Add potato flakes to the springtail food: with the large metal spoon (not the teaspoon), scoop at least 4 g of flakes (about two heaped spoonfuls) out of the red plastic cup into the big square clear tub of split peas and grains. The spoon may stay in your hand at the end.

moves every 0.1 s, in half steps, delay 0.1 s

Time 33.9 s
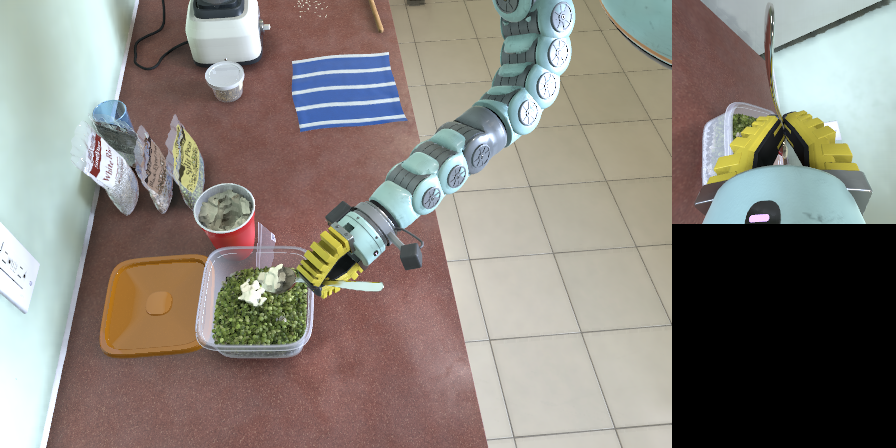C556 R489658336428522435469405502000e560643397

R481490507488500465500
R478490508489500468500
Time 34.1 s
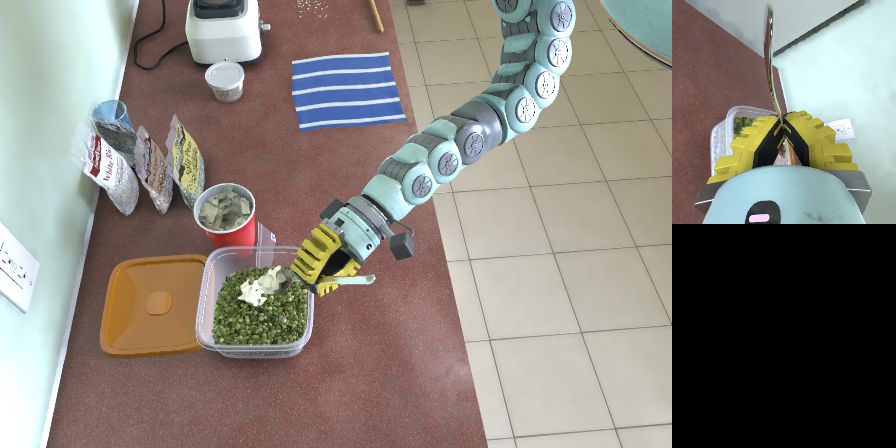C556 R488657336431528433457410507000e558641395

R477492506488500465500
R477494506488500465500
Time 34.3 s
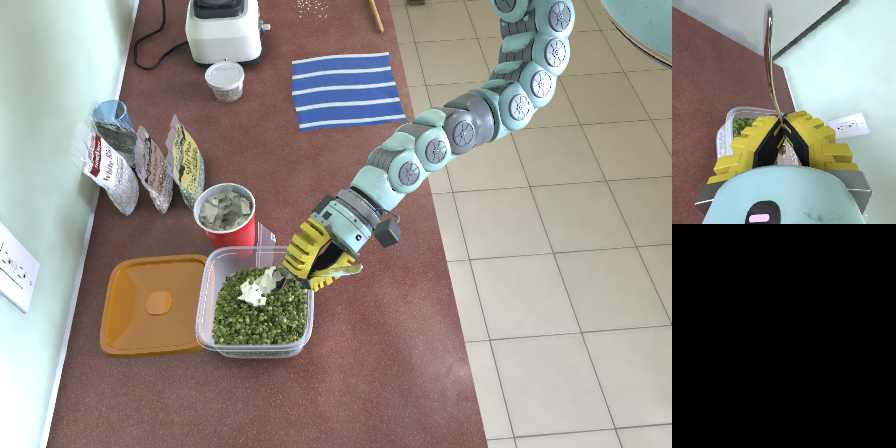C556 R486656337435533432446416510000e556639395

R476494508488500465500
R476494508488500465500
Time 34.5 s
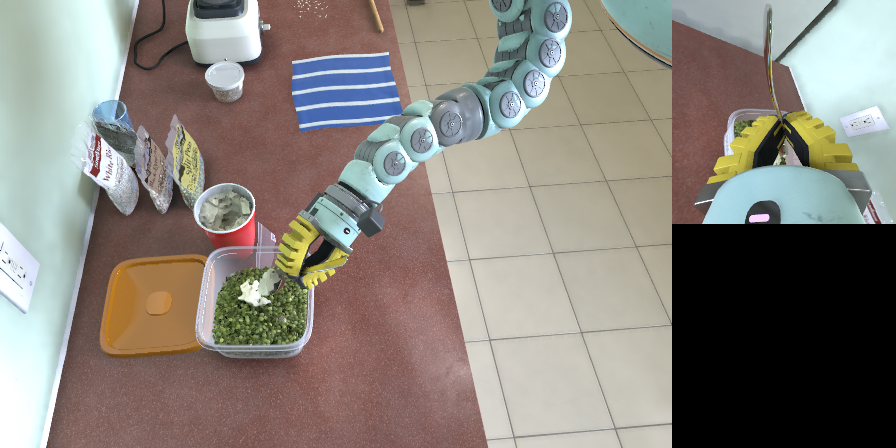C556 R483656338439538430436425514000e552638394

R476492508490498466500
R478492508490498466500
